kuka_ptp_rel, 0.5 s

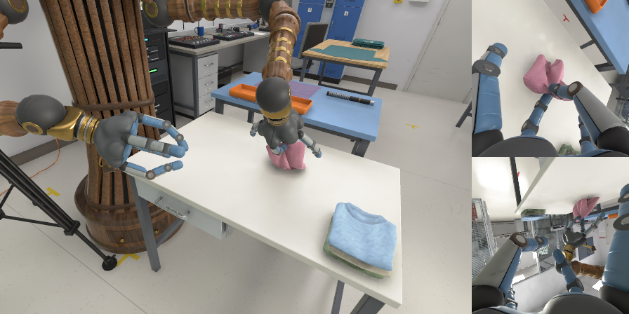R joints 34 59 -83 103 78 -36 -56, 707 181 897, 24 90 -36, -50 44 74, 21, tips 0 -20 178, 146 0 157, 0 21 179, -146 0 157. L joints 52 98 -114 88 87 -103 -18, 621 542 822, -40 49 -77, -49 60 63, 0, tips 0 9 178, 115 0 177, -5 -11 178, -115 0 177. Torso joints 182. Base. Camera 1195 116 1231, -75 33 -57, 36 93 6

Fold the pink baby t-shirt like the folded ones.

R: PTP_REL {A1 0.02, A2 -0.12, A3 -0.10, A4 -0.08, A5 -0.01, A6 0.08, A7 -0.17}
R: GRIP(21.8)
L: PTP_REL {A1 -4.95, A2 -2.58, A3 -1.26, A4 -4.46, A5 -0.73, A6 -0.44, A7 0.89}
SET_torso({t1 1.8})
